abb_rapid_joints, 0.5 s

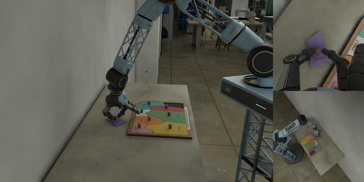R joints 39 53 10 104 111 -32 23, 592 -451 36, -7 -41 -91, -99 -9 11, 22, tips 0 -24 176, 30 121 160, 0 21 178, -30 124 157. Torso joints 580. Camera 941 917 681, -31 -89 -34, -95 32 1
MoveAbsJ [39.2,52.6,9.7,104.1,110.8,-31.9,22.7], vmax, fine, tool0;
g_MoveTo 22.3;
Set_thumb [0.0,-24.4,175.5];
Set_index [30.3,121.3,160.1];
Set_middle [0.0,21.2,177.9];
Set_ring [-30.3,124.4,157.0];
Set_torso [580.4];

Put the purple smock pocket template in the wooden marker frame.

g_MoveTo 0.0;
Set_thumb [0.0,-16.0,173.8];
Set_index [30.3,122.8,158.5];
Set_middle [0.0,8.0,174.3];
Set_ring [-30.3,121.4,160.1];
